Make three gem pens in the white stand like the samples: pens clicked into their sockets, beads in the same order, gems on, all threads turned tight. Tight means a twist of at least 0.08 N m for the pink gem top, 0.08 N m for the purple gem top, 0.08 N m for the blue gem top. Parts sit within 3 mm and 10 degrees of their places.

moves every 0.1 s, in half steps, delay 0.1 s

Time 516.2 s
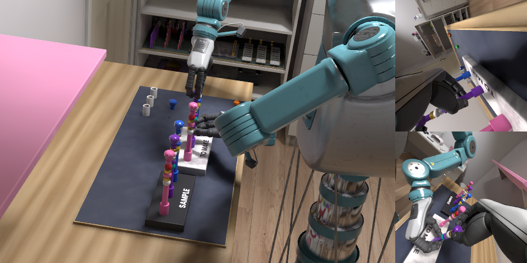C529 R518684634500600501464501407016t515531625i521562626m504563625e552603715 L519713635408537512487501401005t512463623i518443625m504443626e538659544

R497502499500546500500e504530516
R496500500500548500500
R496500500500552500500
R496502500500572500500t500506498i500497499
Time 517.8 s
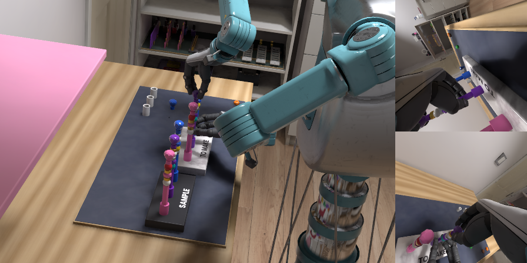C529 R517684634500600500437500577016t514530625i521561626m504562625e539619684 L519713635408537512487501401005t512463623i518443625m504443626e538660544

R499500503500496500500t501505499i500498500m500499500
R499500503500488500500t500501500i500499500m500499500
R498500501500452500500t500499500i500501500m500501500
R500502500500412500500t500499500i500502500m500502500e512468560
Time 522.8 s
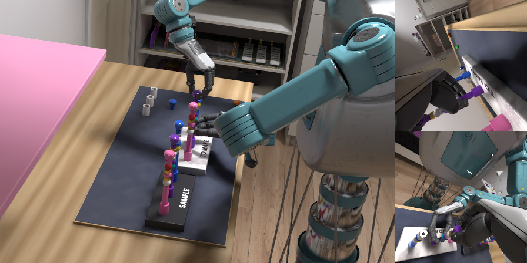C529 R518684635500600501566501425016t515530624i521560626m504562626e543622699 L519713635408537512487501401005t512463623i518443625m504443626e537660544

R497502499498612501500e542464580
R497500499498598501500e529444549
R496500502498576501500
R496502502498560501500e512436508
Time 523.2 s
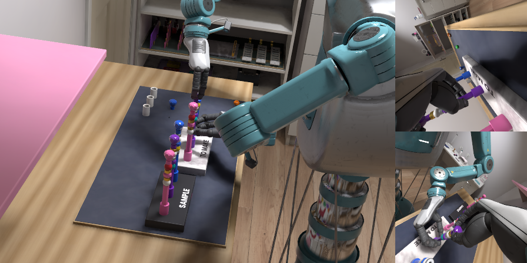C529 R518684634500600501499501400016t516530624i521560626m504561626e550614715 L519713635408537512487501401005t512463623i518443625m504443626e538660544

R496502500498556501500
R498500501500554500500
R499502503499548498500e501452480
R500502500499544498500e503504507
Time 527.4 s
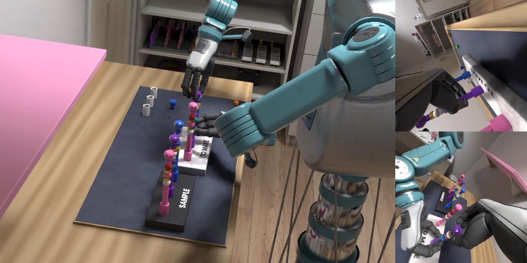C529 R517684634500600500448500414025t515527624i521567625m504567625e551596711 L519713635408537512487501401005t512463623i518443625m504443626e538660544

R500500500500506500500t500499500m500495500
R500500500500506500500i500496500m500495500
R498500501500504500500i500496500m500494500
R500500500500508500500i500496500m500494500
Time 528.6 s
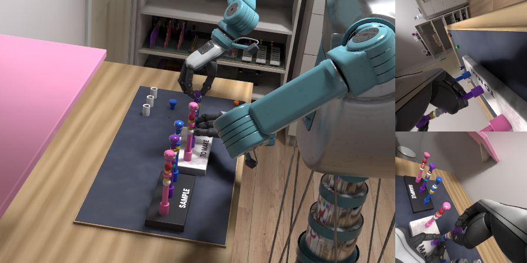C529 R517684634500600500405500469015t511530624i521559624m504561626e548611711 L519713635408537512487501401005t512463623i518443625m504443626e537660544

R497500503503566501500t509519494
R498500505502564499500m501489495
R498498505502542499500t514519494
hold
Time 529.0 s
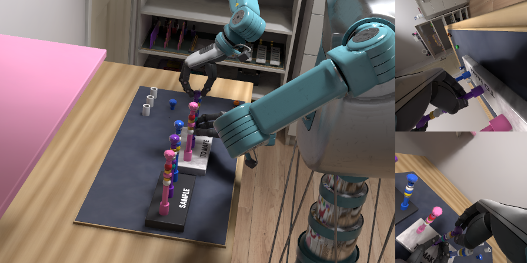C529 R517684634500600500401500514014t508530623i521559624m504561626e543614701 L519713635408537512487501401005t512463623i518443625m504443626e538660544

hold
Rt515519494m500490496
R500500500500502500500
Rt508510498i499496499m500495498
Rt499500500i500499500m501500500
Rt500499500i500501500m500501500
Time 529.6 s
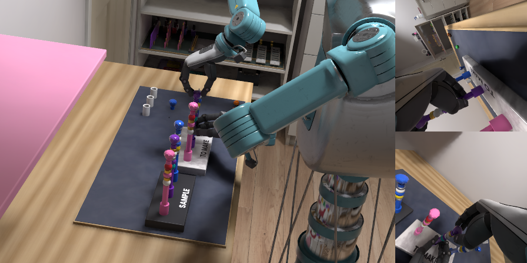C529 R517684634500600500402500521015t509530623i521559624m504560626e543614699 L519713635408537512487501401005t512463623i518443625m504443626e538660544

Rt500499500i500502500m500502500
Rt501498500i500502500m500502500 L501502497
R500498500t501498500i500503500m500503500 L502496499
Rt504492500i500510500m500510499 L503492501
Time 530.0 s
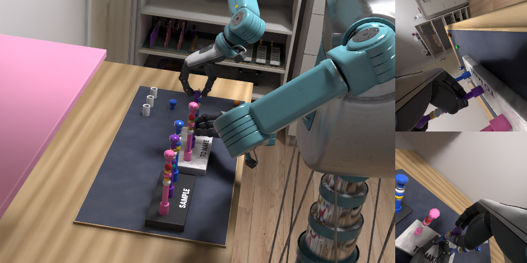C529 R517684634500600500402500521019t507528623i521561625m505563626e542614699 L519713635408537512487501401005t512463623i518443625m504443626e537660544

Rt505493501
Rt506496501i500507501m500506500 L502496499
L502502499
L501508497
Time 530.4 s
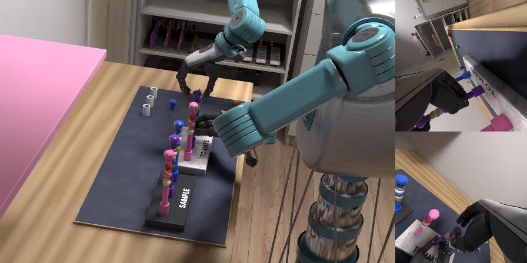C529 R517684634500600500402500522035t512521624i522571625m505572625e542614699 L519712635408538512487500401005t513463624i519443625m504443626e537660544

L501512497
Rt501501500 L500518496
L500520494
L500522494
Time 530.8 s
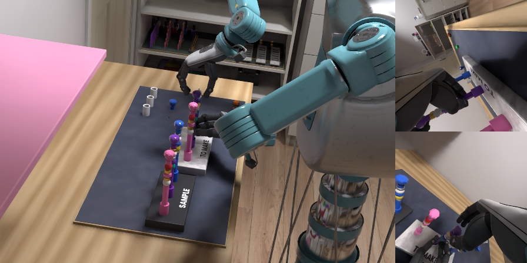C529 R517684634500600500402500522035t514521625i522571625m505572626e543614699 L519713635408537512487501401005t512463623i518443625m504443626e538660544

hold
L500516496t508468484m501512493e499498503
L501508497e495494504
L501506497
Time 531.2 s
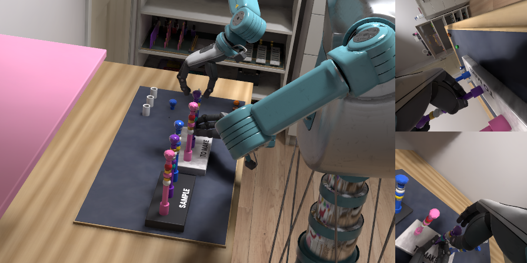C529 R517684634500600500402500522034t515522624i522571625m505572626e543614699 L519713635408536512487501401005t511463623i518443625m504443626e538660544

L501506497
hold
hold
hold
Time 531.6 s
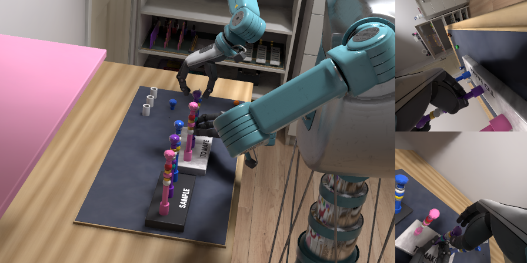C529 R517684634500600500402500522034t515522624i522571625m505572626e542614699 L519713635408537512487501401005t512463623i518443625m504443626e537660544

hold
L502502499
L503496501
L503496501
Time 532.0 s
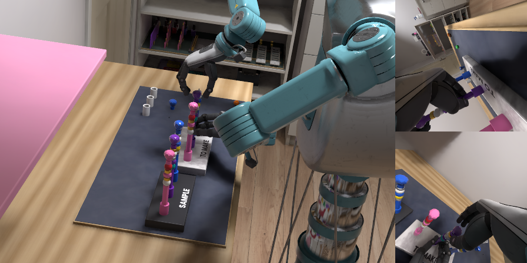C529 R517684634500600500402500522034t515522624i522571625m505572626e543614699 L519713635408538512487500401005t513463623i518443625m504443626e537660544

hold
hold
R501478502500494500500e505480511 L503500501t502483494i501511496m501506497
R499460509500486500500e511466521 Lt499500500i500501500m500501500
R495466526500476500500e522470547 L503502501t500501500i500499500m500499500
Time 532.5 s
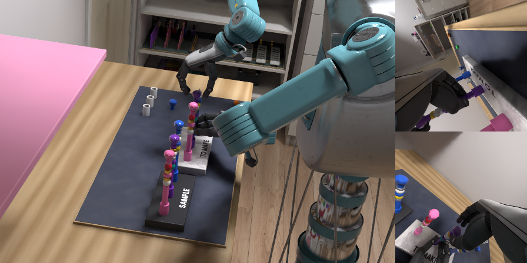C529 R517682634500600500402500520034t515522624i522571625m505572626e543613700 L519713635408538512487500401005t513463624i519443625m504443626e537659544

R492486542500466500500e533482571 Lt500501500i499498500m500499500
R488496555500462500500m499500500 Lt500501499i499498499m500498499
R487498557500460500500 Lt500502499i500497499m500497499
R489504557500460500500 Lt501508499i501491500m500491499
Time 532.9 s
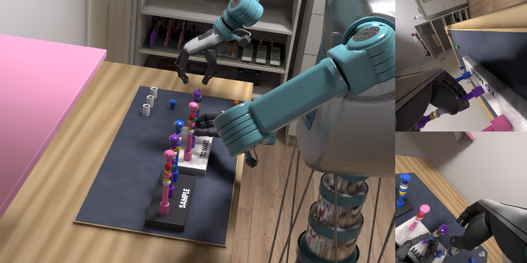C529 R515678642500600500400500498034t515522624i522571625m505572626e549608712 L519713635408538512487500401011t513467624i518441625m504441626e537659545

R489510557500460500500 L502498499t502510500i502492501m500491500
R488514555500462500500 L518494497t502507501i502494501
R487518553500462500500 L536492498
R489524552500460500500e542496539 L547492509t501500501
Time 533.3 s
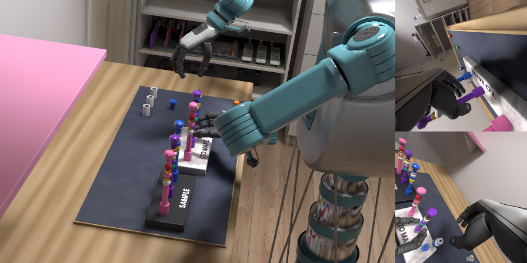C529 R513679654500600500405500469034t515522624i522571625m504572626e561609727 L520712635408538512487500401028t514475624i520433625m504432625e538660544

R490528549500460500500 L544492527
R489530548500460500500 L530496552i501500500
R489532548500460500500e519502516 L516498569e519530557
R489534548500460500500e517516515 L508500566e521528552
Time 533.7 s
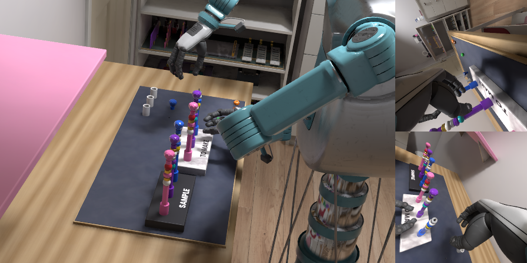C529 R511685664500600500417500444034t515522624i522571625m504572626e568608734 L529711640408538512487500401028t515475625i521432625m504431625e540664550

R489536548500462500500e514534514 L506500552500500500500e515516541
R489538546500460500500e511542511 L503500527e506506526
R490538545500460500500 Le502500510
R490538545500458500500 L498500501
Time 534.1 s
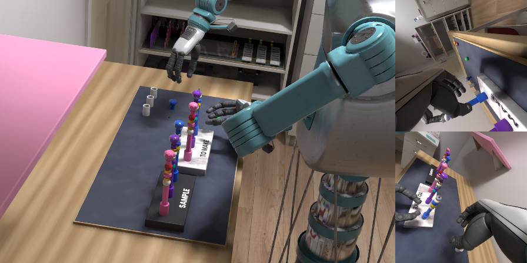C529 R508693675500600500436500423034t515522624i522571625m504572626e571614736 L530711651408538511488500401028t515475625i521432625m504431625e543668559

R490538545501458502500 L500500500
R490538545501460502500
R490538545500460500500
R490538545500460500500
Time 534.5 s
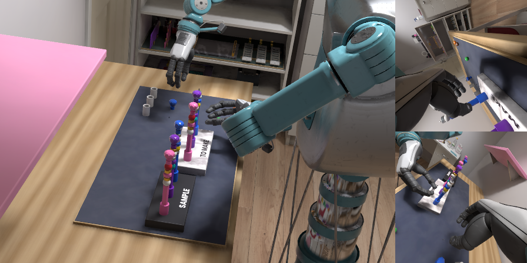C529 R506701684500600500461500408034t515522624i522571625m504572626e571624736 L530711651408538511488500401028t515475625i521432625m504431625e543668559

R492538542501460502500
R491540541503460501500
R491540536502462499500
R495540524500470500500
